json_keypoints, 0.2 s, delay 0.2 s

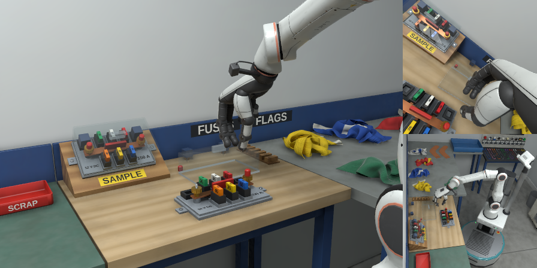R 349 -472 125, 0 0 -100, 61 -80 0, 28, tips 21 42 176, 34 91 178, 9 91 178, -14 57 89, -31 57 80. Base. Camera 310 536 415, 12 -96 -26, -99 -12 -2
{"arm": {"points": [349.1, -472.3, 244.6, 334.6, -452.7, 124.7, 363.5, -490.7, 124.5], "thumb": [20.8, 41.7, 176.4], "index": [34.1, 91.0, 178.3], "middle": [8.9, 90.6, 177.7], "ring": [-13.9, 56.8, 88.9], "little": [-30.9, 56.7, 80.4]}, "base": [0.0, 0.0, 0.000]}

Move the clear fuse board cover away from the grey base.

{"arm": {"points": [394.6, -550.8, 248.6, 380.6, -532.1, 128.5, 410.0, -570.1, 128.7], "thumb": [20.9, 41.9, 176.7], "index": [34.0, 90.4, 178.4], "middle": [8.9, 90.8, 177.7], "ring": [-13.9, 56.4, 93.1], "little": [-30.5, 56.4, 83.5]}}
